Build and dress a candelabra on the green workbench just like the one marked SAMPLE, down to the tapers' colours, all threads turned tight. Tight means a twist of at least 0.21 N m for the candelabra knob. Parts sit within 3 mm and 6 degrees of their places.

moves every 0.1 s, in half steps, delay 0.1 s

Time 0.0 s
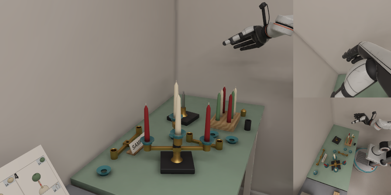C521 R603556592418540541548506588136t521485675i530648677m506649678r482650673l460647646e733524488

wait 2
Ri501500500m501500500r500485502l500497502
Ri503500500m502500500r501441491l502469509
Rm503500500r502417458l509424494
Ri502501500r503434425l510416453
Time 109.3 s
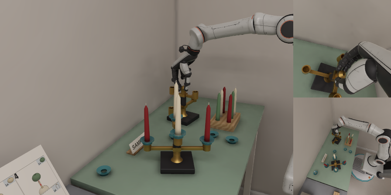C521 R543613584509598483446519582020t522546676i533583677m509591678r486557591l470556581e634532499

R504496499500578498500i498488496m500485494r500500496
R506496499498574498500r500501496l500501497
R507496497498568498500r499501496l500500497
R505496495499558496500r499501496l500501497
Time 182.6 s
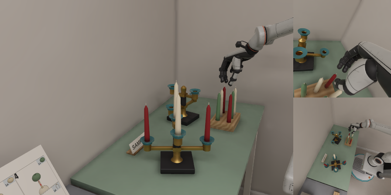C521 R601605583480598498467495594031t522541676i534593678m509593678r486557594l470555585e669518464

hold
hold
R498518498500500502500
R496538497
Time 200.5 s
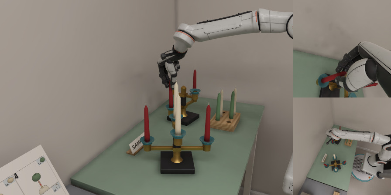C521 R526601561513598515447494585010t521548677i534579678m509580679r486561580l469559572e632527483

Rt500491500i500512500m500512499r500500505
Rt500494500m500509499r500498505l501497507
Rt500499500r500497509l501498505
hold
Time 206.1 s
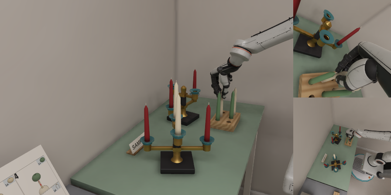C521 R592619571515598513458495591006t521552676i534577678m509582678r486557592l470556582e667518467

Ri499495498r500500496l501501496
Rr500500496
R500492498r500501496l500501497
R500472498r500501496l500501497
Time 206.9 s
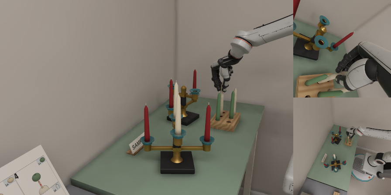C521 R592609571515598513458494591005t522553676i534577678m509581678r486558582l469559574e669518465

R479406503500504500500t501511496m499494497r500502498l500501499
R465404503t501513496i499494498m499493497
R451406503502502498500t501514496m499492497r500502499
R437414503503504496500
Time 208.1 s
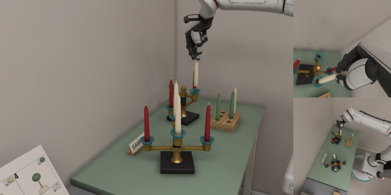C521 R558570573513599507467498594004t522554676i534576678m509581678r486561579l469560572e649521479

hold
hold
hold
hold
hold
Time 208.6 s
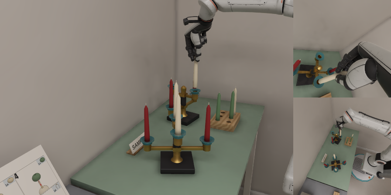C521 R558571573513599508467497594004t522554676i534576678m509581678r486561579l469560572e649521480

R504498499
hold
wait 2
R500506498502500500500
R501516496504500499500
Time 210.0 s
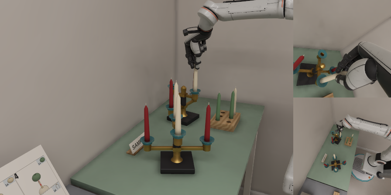C521 R558581572513598511467494594004t522553676i534576678m509581678r486561579l469560572e650520478

R502512500
R502502498
hold
hold
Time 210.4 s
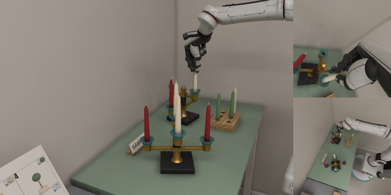C521 R557585573513599511467494594004t521554676i534576678m509581678r486561579l469560572e650520478

Rt500510497i499497499m500494497
Rt500503499i500499500m500498499
R502498500t500499500i500501500m500501500
Rt500499500i500501500m500501500
R502498500t500498500i500502500m500502500
Rt500498500i500503500m500502500
Rt500494500i500509500m500505500r500499502l500499502
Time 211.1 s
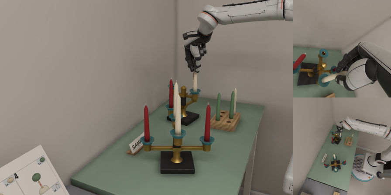C521 R557585573513599511467494594008t521552676i534578678m509584678r486561579l469560572e650520478

Rt500491500i500512500m500509500r500496504l500500504
Rm500506500r500498508l500498505
Rm500502500r500499506l501497508
R502496498r500500504
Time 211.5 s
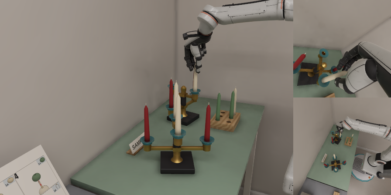C521 R557584573513599511467494594026t521543676i534590678m509592678r486557584l468559576e650520478

R500482498r500500503l501498504
R497462495t500499500i499501500m500501500r500500503l501500502
R495444493t500498500i499502500m500502500r500500503l501500502
R499436494500498502500i500502500r500500503
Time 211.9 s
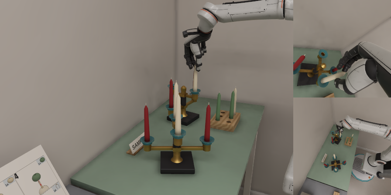C521 R557581572513599511467494594028t521542676i534591678m509591678r486557590l469556583e650520478

R527448506497494508500r500500503
R570468520492490513500
R599498528489486519500
R607522528487486522500
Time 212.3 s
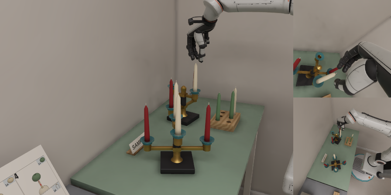C521 R562571573508599509463495593032t521540676i534593678m509593678r486557593l470556584e655519476

R604540521487486522500
R603552513489486523500
R602560507491490519500
R599562502494492515500
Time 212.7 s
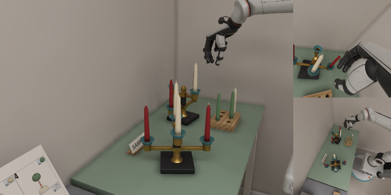C521 R583578577491600499453496588032t521540676i534593678m509593678r486557594l470556584e668518466

R591564499495494509500
R591566499497496506500
R581566498499498504500
R569564498500500502500
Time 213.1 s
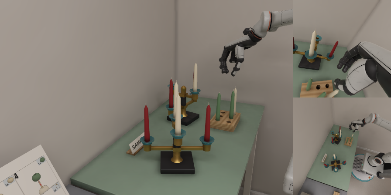C521 R603592577482598495449495586032t521540676i534593678m509593678r486557594l470556584e671518459

R547556497
R525546497498498500500
R508528497
R502510500
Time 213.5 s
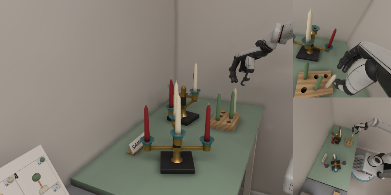C521 R614605577480598495448494585032t521540676i534593678m509593678r486557594l470556584e670518458

hold
hold
hold
hold
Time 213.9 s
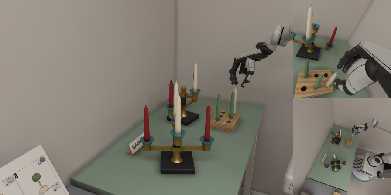C521 R614606577481598495448494585032t521540676i534593678m509593678r486557594l470556584e670518458

R498500500
hold
hold
hold
R494516499
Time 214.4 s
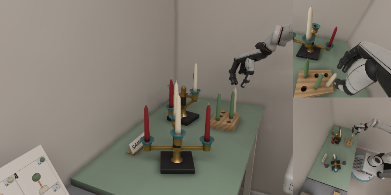C521 R614606577481598495448494585032t521540676i534593678m509593678r486557594l470556584e670518458

R490534501
R490544501
R490542501500500502500t500502500i500498500m500497500
R492538497t500505500i500496500m500495500
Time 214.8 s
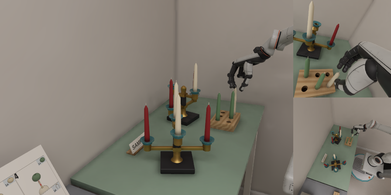C521 R612612577481598494448495585032t521540676i534593678m509593678r486557594l470556584e670518461

R494530497i500496500m500495500
R496518497t500504500i500496500m500495500
Rt500503500i500496500m500495500
Rt500503500i500495500m500495500
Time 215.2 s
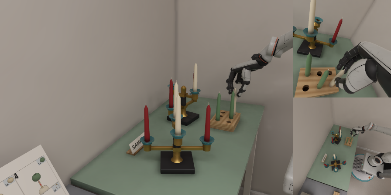C521 R611619577480598494448495585021t521545676i534588678m509587678r486557594l470556584e669518464

Rt500504500i500495500m500495500
Rt500504500i500495500m500495500
Rt500504500i500495500m500495500
Rt500499500i500495500m500499500
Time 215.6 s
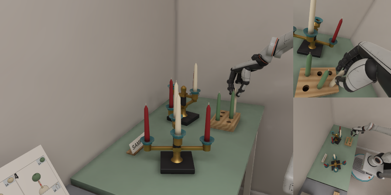C521 R611619577480598494448494585011t522549677i534582678m509581678r486557594l470556584e669518464

Ri500495500m500500499
Ri500495500
Rt500504499i499499499m500497499
Rt500510497i499498498m500495498r500500497l500500498
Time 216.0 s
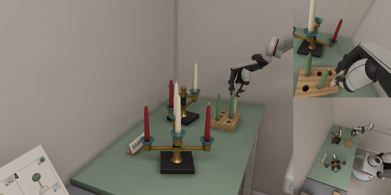C521 R611619577480598494448494585009t522548677i534576678m509580678r486557594l470556584e669518464

Rr500500496l501500496
Rt500510497i499497499m500495498r500500496l501501496
Ri499496499r500500496l501501496
Rr500500496l501501497
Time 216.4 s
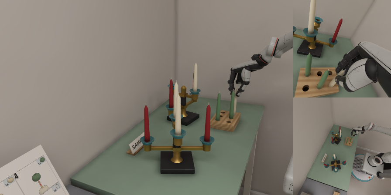C521 R611619577480598494448494585006t522551676i534576677m509579678r486557590l470556581e669518464

Rr500501496l500501497
Rt501510498m499494498r499501496l500501497
hold
Rt501511497r500501496l500501497
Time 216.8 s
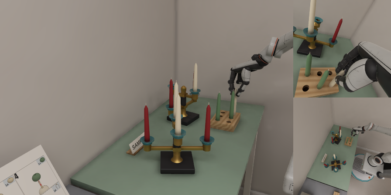C521 R611619577480598494448494585005t522551676i534576677m509579678r486558585l470558576e669518464

Rm500494497l500501497
R500496500
R500478500t500511497m500493497r499502498
R500456500
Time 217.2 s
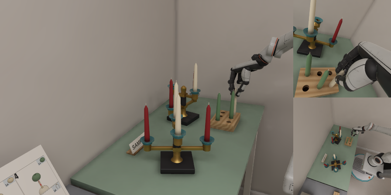C521 R611619577480598494448494585005t522551676i534576678m509579678r486559581l469559573e669518464

R500438500500504500500t500512496i499495498r499502499
R496428501500506500500t500513496m500492496
R477420505500510498500
R454414510503514496500
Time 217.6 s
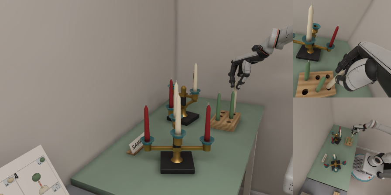C521 R610607577480598495450494587005t522551676i534576677m509579678r485561580l469559573e670518459

R432418512503516496500
R417430516502514498500
R408442521502512498500
R408448523504512499500
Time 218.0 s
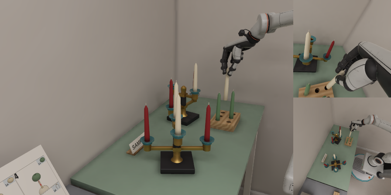C521 R597590580482598499460494591005t522551676i534576677m509579678r485561580l469559573e671518460

R404450525504514499500
R404452525504514499500
R403454527504514499500
R405454529504516501500
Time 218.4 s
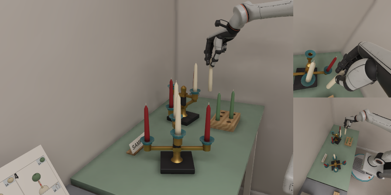C521 R577579586484599502469493595005t522551676i534576677m509579678r485561580l469559573e664518472

R405458529502516500500
R403460527502516500500
R400466524502514502500i499496499m499491496
R400474518502512502500
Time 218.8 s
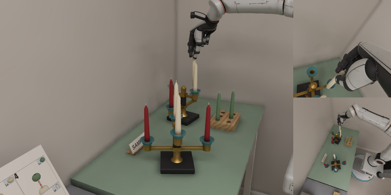C521 R556570592486599505482493598005t522551676i534576677m509579678r485561580l469559573e649522485

R405488515502512502500
R414500510501514504500
R445514504502514502500
R474522500502512500500
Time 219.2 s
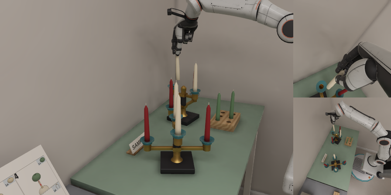C521 R535567596485599506492492599005t522551676i534576678m509579678r485561580l469559573e630532496

R492514499
hold
R504498501
hold
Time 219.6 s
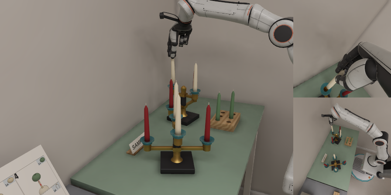C521 R531571596486599508498492600005t522551676i534576678m509579678r485561580l469559573e626535497

R502500500500500502500
R503508496499500504500
R503516494499500504500
R503518496499500504500
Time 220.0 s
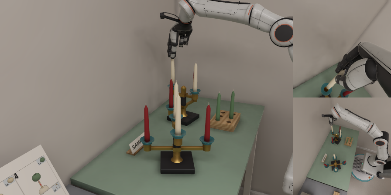C521 R531572596484598508498492600005t522551676i534576678m509579678r485561580l469559573e627534497

R503518496
R504520499500500502500m499490495
R502522498
R502524500
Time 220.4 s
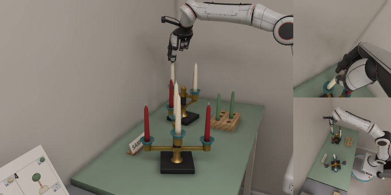C521 R531576595483598507498492600004t522551676i534576678m509579678r485561580l469559573e629533496

R502530498
R502528498
R502522498
R502512498
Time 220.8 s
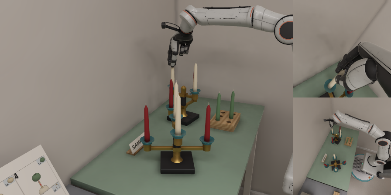C521 R531583595482598507498492600004t522551676i534576678m509579678r485561580l469559573e630532495

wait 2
R502500500t500509497i499498499m500493496
Rt500503499i500499500m500497499
R502498500t500499500i500501500m500501500
Rt500499500i500501500m500501500
R502498498t500498500i500502500m500502500
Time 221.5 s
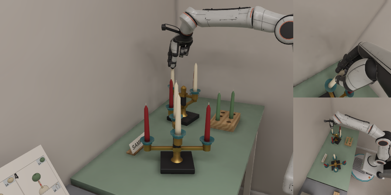C521 R531584596482598507498492600007t522550676i534577678m509580678r485561580l469559573e630532495

Rt500498500i500503500m500502500
Rt500494500i500509500m500507500r500499502l500499502
Rt500492500i500512500m500510500r500498506l501498505
Rt499495500r500498505l500499504
Rr500498509l502497505
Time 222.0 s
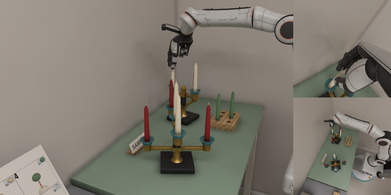C521 R531584595482598507498492600022t522544676i534586678m509588678r486559583l469558575e630532495

R504496501l501497505
Rr500499506l501498504
Rr500500503l500500503
R502498498r500500502
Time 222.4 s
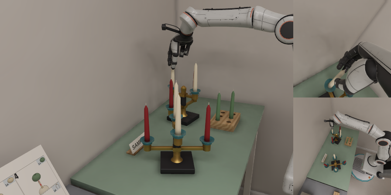C521 R531584596482598507498492600028t521542676i534590678m509591678r486557592l470554582e630532495

Rl501501502
hold
R504488499
R507470497
R513450492t500494500i500506500m500506500
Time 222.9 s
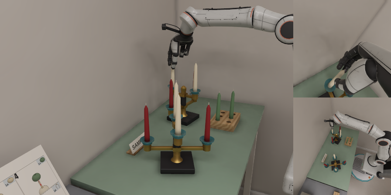C521 R531583595482598507498492600028t521542676i534590678m509591678r486557594l470555584e630532495

R522438485t500489500i500512500m500511500
R536434473t500484500i500516500m500515500
R548438458t500488500i500512500m500512500
R558446448
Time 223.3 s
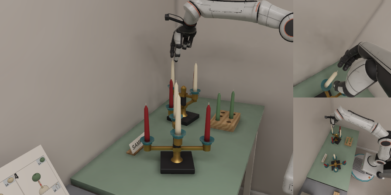C521 R536571592482598507498492600051t521531676i534603678m509603678r486557594l470555584e634529492

R561448444m500502500
R558450446
R553454451
R542464462
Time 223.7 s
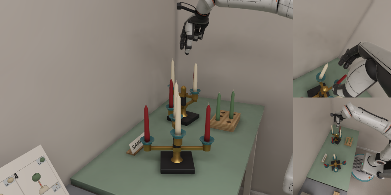C521 R548560581481598508498491600064t521524676i534609678m509609678r486557594l470555584e647522482

R531476470
R519486482
hold
hold
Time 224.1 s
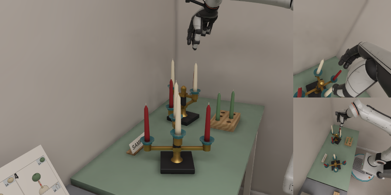C521 R555554574482598508498492600064t521524676i534609678m509609678r486557594l470555584e653520477

hold
R502498498
R502498498
hold
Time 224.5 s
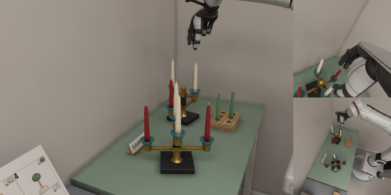C521 R555554574482598507498492600064t521524676i534609678m509609678r486557594l470555584e653520477

hold
hold
hold
hold
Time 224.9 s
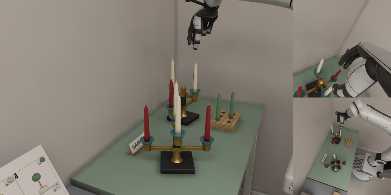C521 R555554574482598507498492600064t521524676i534609678m509609678r486557594l470555584e653520477

hold
hold
hold
hold
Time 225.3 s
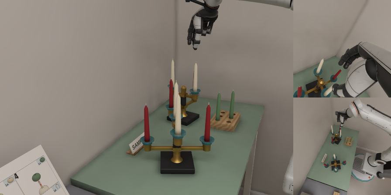C521 R555554574482598507498492600064t521524676i534609678m509609678r486557594l470555584e653520477

done
